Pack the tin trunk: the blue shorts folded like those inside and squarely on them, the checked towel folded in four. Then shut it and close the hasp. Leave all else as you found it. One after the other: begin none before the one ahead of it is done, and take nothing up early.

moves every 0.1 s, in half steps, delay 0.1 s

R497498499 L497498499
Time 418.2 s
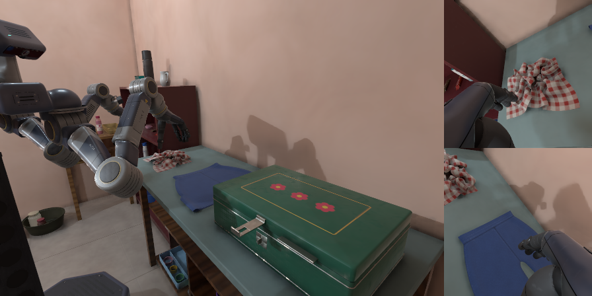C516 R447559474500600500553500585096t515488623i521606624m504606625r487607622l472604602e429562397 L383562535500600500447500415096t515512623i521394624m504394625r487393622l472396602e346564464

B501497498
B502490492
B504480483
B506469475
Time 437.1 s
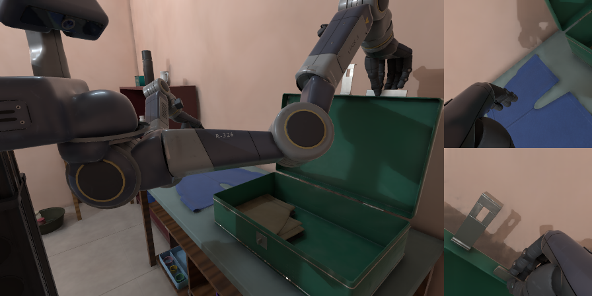C516 R601512410522596515578473556000t516539623i520553626m504554626r488555622l472549609e528523351 L469562470500600500419500441096t515512623i521394624m504394625r487393622l472396602e459556398

R518500509497500504500
R515500508497500504500t500511496i500493497m501496498r501496498
R509500505t500504499i500498499m500499499r500499499
Rt500499500i500501500m500501500r500501500l500501500
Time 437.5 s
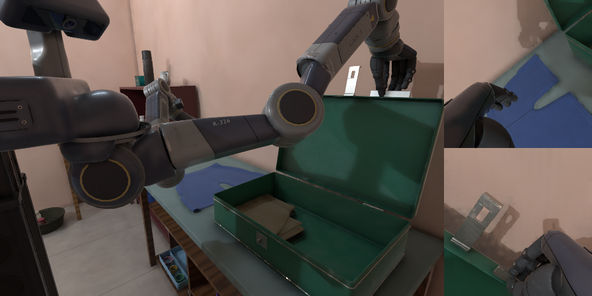C516 R605513413518597513579477557000t516538624i521553625m504554626r488555622l472549609e526517356 L469561470500600500419500441096t515512623i521394624m504394625r487393622l472396602e459556398

Rt500498500i500502500m500502500r500502500l500503500
Rt500498500i500503500m500503500r500503500l500504500
hold
Rt500500499
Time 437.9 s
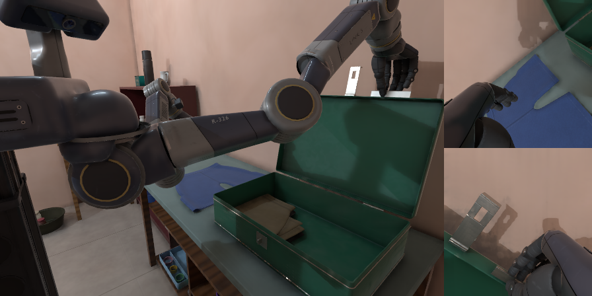C516 R606512413519597513579477557007t516535624i521557626m504557626r488558622l472552609e526517356 L469561469500600500419500441096t515512623i521394624m504394625r487393622l472396602e459556398

Rt500502500i499500500
Rt500502500
hold
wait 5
R493498499
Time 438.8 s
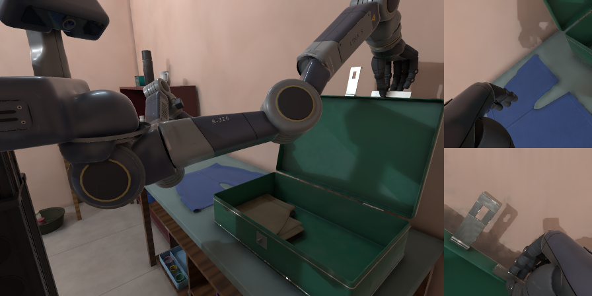C516 R606513413519597513579477557005t516537624i520557626m504558626r488559622l472553609e526517356 L469562470500600500419500441096t515512623i521394624m504394625r487393622l472396602e459556398

Ri501499500
hold
R496498500
R499500503i500499499
R506502508501500497500i500498499
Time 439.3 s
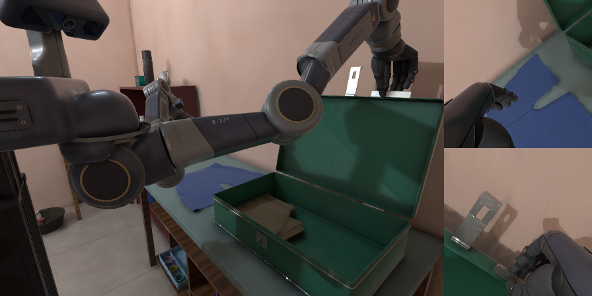C516 R606513413519597513579477557005t516537624i521557626m504558626r488559622l472553609e526517356 L469561469500600500419500441096t515512623i521394624m504394625r487393622l472396602e459556398

R513504514
R516504514502500499500
R514504515503500496500i499499500
R513504514
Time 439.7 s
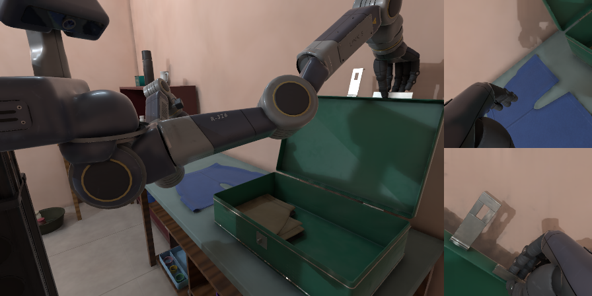C516 R609514416519597514579476557005t516537624i521557626m504558626r488559622l472553609e525515360 L469562470500600500419500441096t515512623i521394624m504394625r487393622l472396602e459556398

R509502509
Ri500499499
hold
R496498500
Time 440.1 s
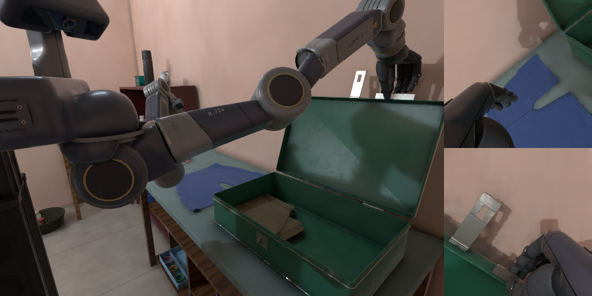C516 R612515417521597515578475557005t516537624i520557625m504558626r488559622l472553609e523512362 L469562470500600500419500441096t515512623i521394624m504394625r487393622l472396602e459556398

hold
hold
Rt499497500i500501500m500502500r500502500l500502500
hold
Ri500501500
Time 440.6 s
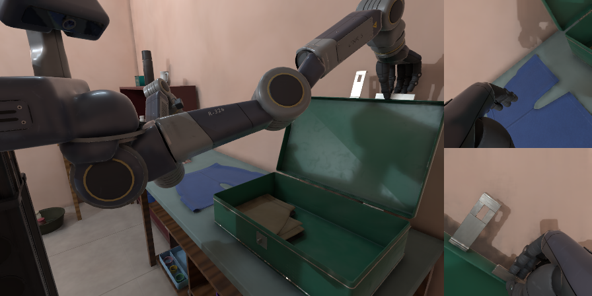C516 R612515417521597515578474557010t515535624i520559626m504560626r488561622l472555609e523512362 L469562469500600500419500441096t515512623i521394624m504394625r487393622l472396602e459556398

hold
Rt500498500i500504499m500504499r500503500l500507500
Rt500497500i501505499m500503499
Rr500502499l500506500
Ri501502500r500500499l500505500
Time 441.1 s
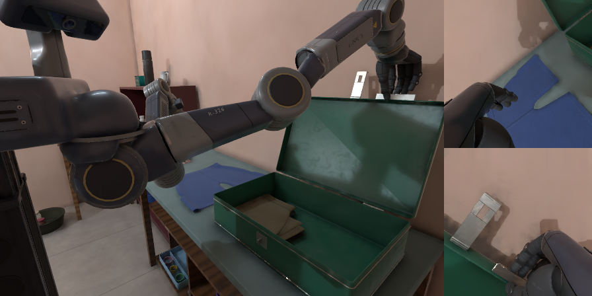C516 R612515417521597515578474557016t515532624i521564625m504563626r488564622l472561609e523512362 L469562469500600500419500441096t515512623i521394624m504394625r487393622l472396602e459556398

Rt500497501i500502501m500502500r500502500l500506500
Ri500501501r500502500
Rt500495500i500502500m500504499r500504500l501505500
Rm500503500
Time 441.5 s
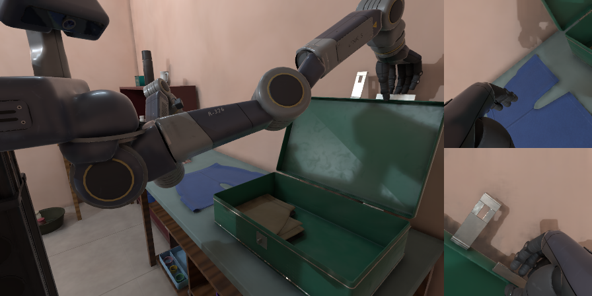C516 R612515417521597515578474557021t515529625i521566626m504565625r487565622l472567609e523512362 L469561469500600500419500441096t515512623i521394624m504394625r487393622l472396602e459556398

Rl500502500
Rt500499500
hold
hold
R488486495t500499500i500501500r500501500l500501500
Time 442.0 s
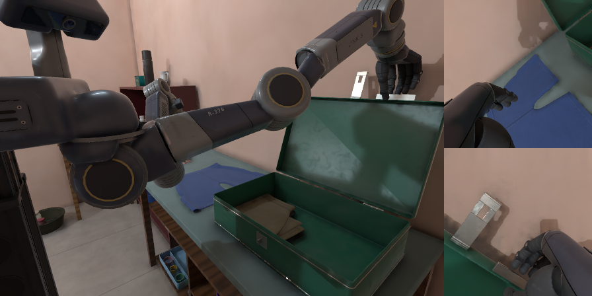C516 R612515417521597515578474557027t515526624i521567625m504568626r487568622l472570609e523512362 L469562469500600500419500441096t515512623i521394624m504394625r487393622l472396602e459556398

R479472488t500498500i500503500m500502500r500503500l500503500
R461466475500500500500
R442474464497500504500
R436488456496500506500e517534449
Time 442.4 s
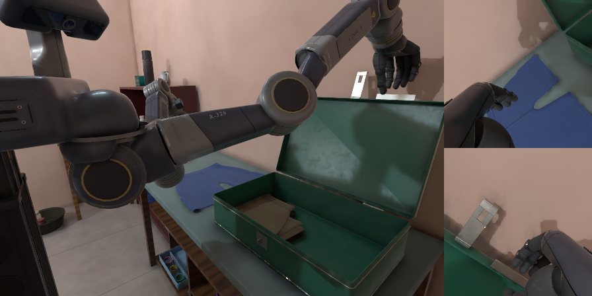C516 R604509412520597514579475557031t515524624i521570625m504570626r487571622l472573609e526516356 L469562470500600500419500441096t515512623i521394624m504394625r487393622l472396602e459556398

R433498455496500506500
R433504455495500507500
R432504457495500509500
R432506457495500509500
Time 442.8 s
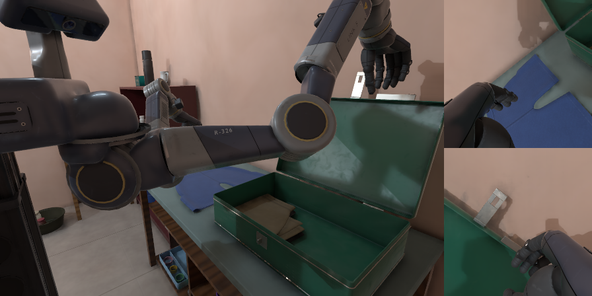C516 R590509402516598511580480557031t515524624i521570625m504570626r487571622l472573609e529524345 L469561469500600500419500441096t515512623i521394624m504394625r487393622l472396602e459556398

R434508457494500510500
R435510458494498510500
R435512458494498510500e500518469
R437516457494500510500e499516461
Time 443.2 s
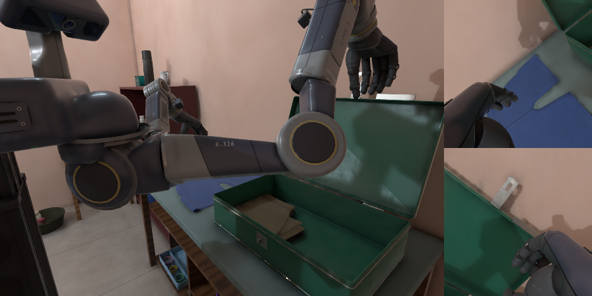C516 R575512391510599507581488558031t515524624i521570625m504570626r487571622l472573609e529529338 L469561470500600500419500441096t515512623i521394624m504394625r487393622l472396602e459556398

R436518460493500508500e495512449
R436522460495500507500e491506436
R436524460495500509500e487502433
R436526460494500510500e484496435
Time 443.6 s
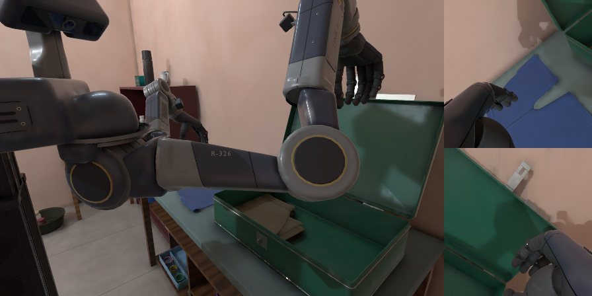C516 R561518382505600503581494558031t515524624i521570625m504570626r487571622l472573609e527531324 L469561469500600500419500441096t515512623i521394624m504394625r487393622l472396602e459556398

R437530462494500510500e479500430
R436532465495498509500e474500428
R436534465495498509500e469500428
R438536464495500509500e466496434
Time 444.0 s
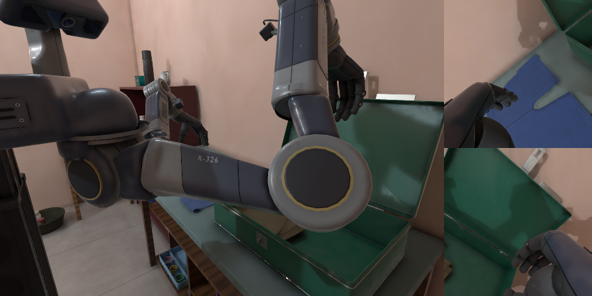C516 R548525374499600499581501558031t515524624i521570625m504570626r487571622l472573609e522531309 L469561469500600500419500441096t515512623i521394624m504394625r487393622l472396602e459556398

R438538464495500509500e459496431
R439540465495500509500e454492433
R442538468495500507500e455494440
R463524480496500506500e473496467
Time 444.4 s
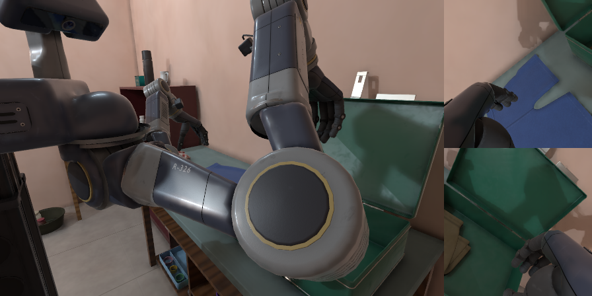C516 R537533367494600495581507558031t515524624i521570625m504570626r487571622l472573609e512530294 L469562469499600500419500441096t515512623i521394624m504394625r487393622l472396602e460556399

Re489496487
hold
hold
hold
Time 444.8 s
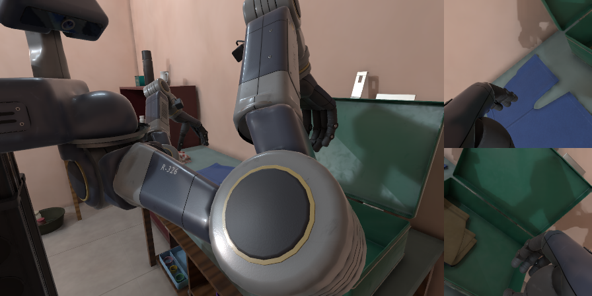C516 R535534366492600495581509558031t515524624i521570625m504570626r487571622l472573609e511529292 L469562470500600500419500441096t515512623i521394624m504394625r487393622l472396602e459556399

R496498500
R490506516t500498500i500502500m500502500r500501500l500501500e501492502
R481522543501500497500e498478501
R474532562t500497500i500503500m500503499r500503500l500503500e504472507
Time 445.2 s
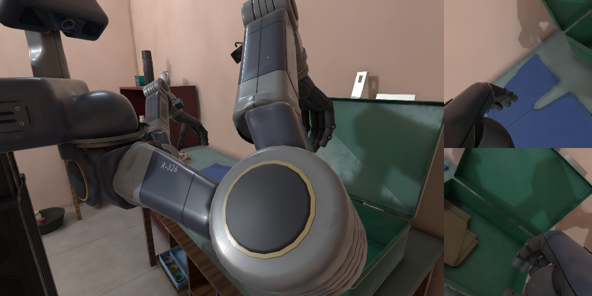C516 R533538372493600495581508558034t515523624i521572625m504572625r487572622l472574609e511527293 L469562469500600500419500441096t515512623i521394624m504394625r487393622l472396602e459556398

R473534567r500502500e516476523
R473534567502500499500t500497500i500503500m500503500r500503500l500503500
R472536565i500502500
R472536565503500496500t500497500i500502500m500503500r500503500l500503500e537510553
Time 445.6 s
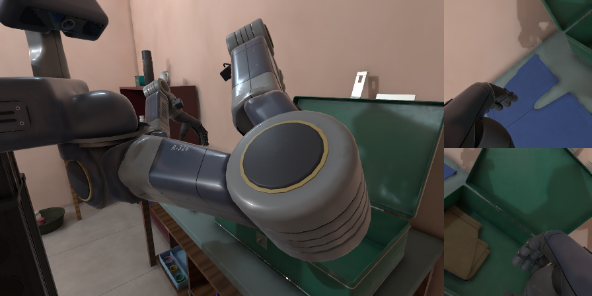C516 R528545385494600496581508558040t514520624i521575625m504575625r487575622l472577609e516523300 L469562470500600500419500441096t515512623i521394624m504394625r487393622l472396602e459556398

R472534565m500502500e542520562
R472534565t501497500i500503500m500502500r500503500l500503500
R472534565
R478526551501500497500m500501500
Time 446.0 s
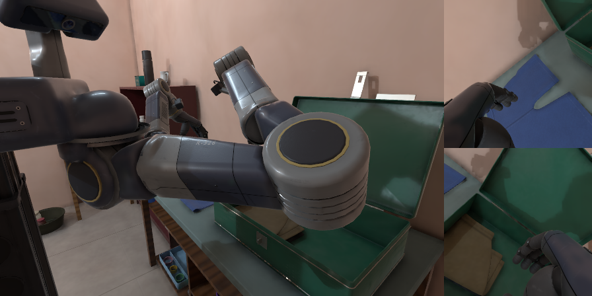C516 R522554401495600496581506558046t515517624i521578625m504577625r487578622l472580609e523525314 L469562470500600500419500441096t515512623i521394624m504394625r487393622l472396602e459556398

R487510524t500499500
R495500504502500499500
hold
hold
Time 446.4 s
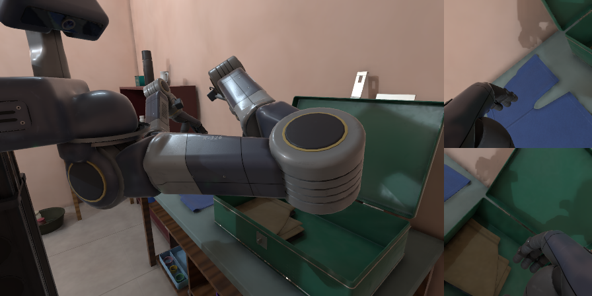C516 R522554402496600497581505558047t515516624i521578625m504577625r487578622l472580609e525525316 L469561469500600500419500441096t515512623i521394624m504394625r487393622l472396602e459556398

hold
hold
R498498501
R498498501
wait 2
Re503508505
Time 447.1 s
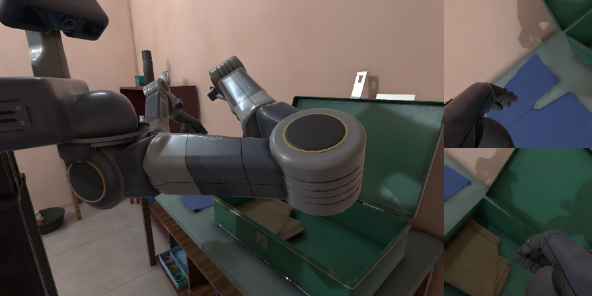C516 R522554402496600497581505558047t515516624i521578625m504577625r487578622l472580609e525525317 L469561469500600500419500441096t515512623i521394624m504394625r487393622l472396602e459556398

Re508528516
Re511544523
hold
hold
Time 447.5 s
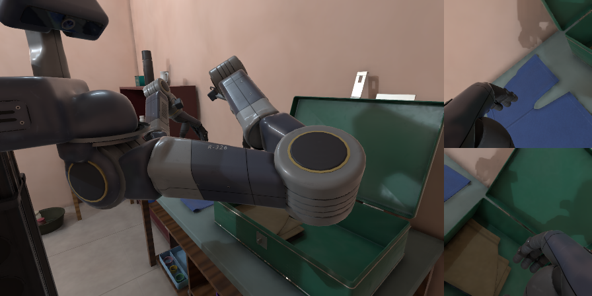C516 R522554402496600497581505558047t515516624i521578625m504577625r487578622l472580609e526531320 L469562470500600500419500441096t515512623i521394624m504394625r487393622l472396602e459556398

hold
B500501500
B501507500
B503518500
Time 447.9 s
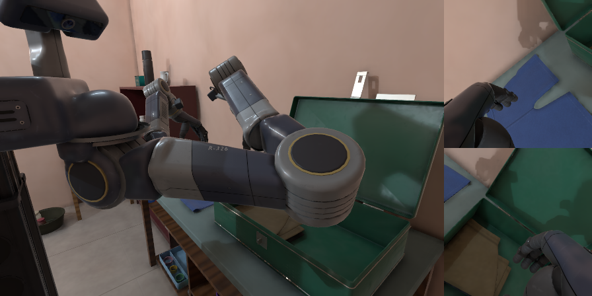C516 R521554403496600497581505558047t515516624i521578625m504577625r487578622l472580609e526531321 L469561470499600500419500441096t515512623i521394624m504394625r487393622l472396602e459556399

B505529500
B506539501
B507547501
B508554500
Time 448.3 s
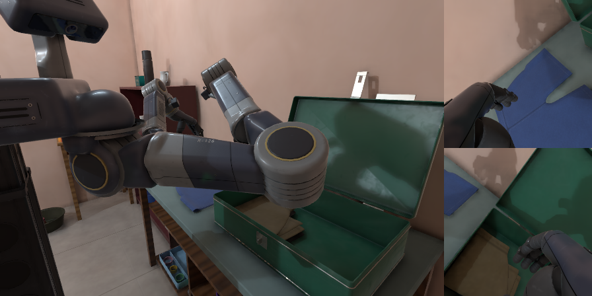C516 R514554418496600497581505558047t515516624i521578625m504577625r487578622l472580609e518531336 L461562485500600500420500441096t515512623i521394624m504394625r487393622l472396602e452555414

B509560500
B510563501
B510564501
B509564500
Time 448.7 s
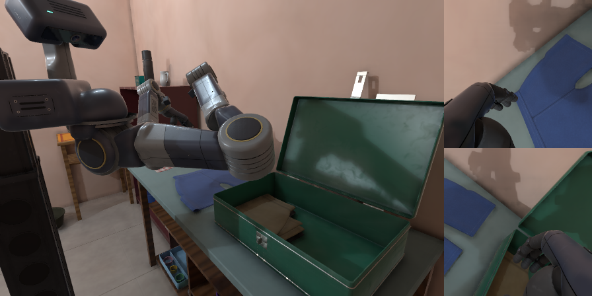C516 R499554446496600497581505558047t515516624i521578625m504577625r487578622l472580609e506531360 L447562513500600500420500441096t515512623i521394624m504394625r487393622l472396602e439556439

B509562500
B509557501
B508550501
B506543500
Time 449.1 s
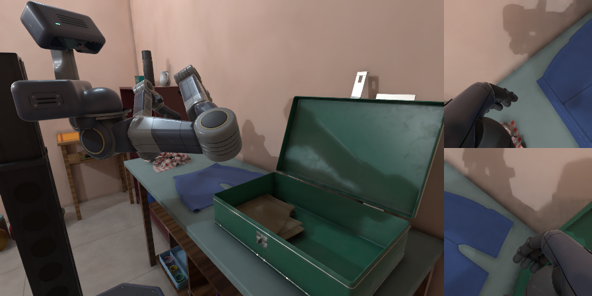C516 R489554466496600497581505559047t515516624i521578625m504577625r487578622l472580609e494531383 L436562533500600500420500440096t515512623i521394624m504394625r487393622l472396602e427556461

B505534500
B504523500
B502512500
hold
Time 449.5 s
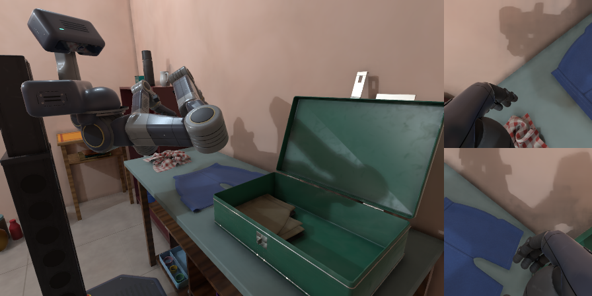C516 R484554477496600496581505559047t515516624i521578625m504577625r487578622l472580609e489531393 L431562543500600500420500440096t515512623i521394624m504394625r487393622l472396602e422556471

hold
hold
hold
hold
